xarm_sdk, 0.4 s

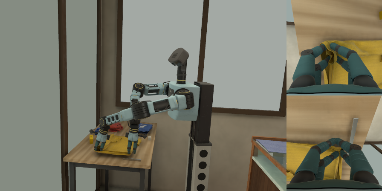R 375 92 843, 5 -1 -100, 15 99 0, 0, tips 19 -2 131, 19 7 133, -19 20 132, -19 6 127. L 599 61 843, 23 -24 -94, -15 -97 21, 0, tips 19 -3 129, 19 -18 132, -19 -8 132, -19 7 127. Base. Camera 392 1498 1450, -5 -99 -16, -100 5 4
right.set_servo_cartesian([375.3, 92.5, 842.7, -179.7, 3.0, 171.3])
right.set_gripper_position(0)
right.move_thumb(18.7, -1.7, 131.2)
right.move_index(18.6, 7.3, 132.6)
right.move_middle(-18.6, 20.1, 131.8)
right.move_ring(-18.6, 6.0, 127.3)
left.set_servo_cartesian([598.6, 60.6, 842.7, 167.6, -14.9, -5.5])
left.set_gripper_position(0)
left.move_thumb(18.8, -3.4, 128.7)
left.move_index(18.6, -18.0, 131.8)
left.move_middle(-18.6, -7.6, 131.6)
left.move_ring(-18.6, 7.0, 127.5)
base.move(0.0, 0.0, 0.0)

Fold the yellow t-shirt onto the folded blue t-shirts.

right.set_servo_cartesian([376.1, 104.6, 828.1, -180.0, 3.1, 171.5])
right.move_thumb(18.9, 24.8, 113.2)
right.move_index(18.6, -31.5, 102.0)
right.move_middle(-18.6, -20.5, 107.1)
right.move_ring(-18.6, 32.7, 104.5)
left.set_servo_cartesian([599.9, 72.1, 828.6, 167.8, -15.0, -5.5])
left.move_thumb(19.0, -23.7, 114.3)
left.move_index(18.6, 22.8, 105.7)
left.move_middle(-18.6, 29.0, 103.7)
left.move_ring(-18.6, -21.1, 108.5)
base.move(0.0, 0.1, 0.0)
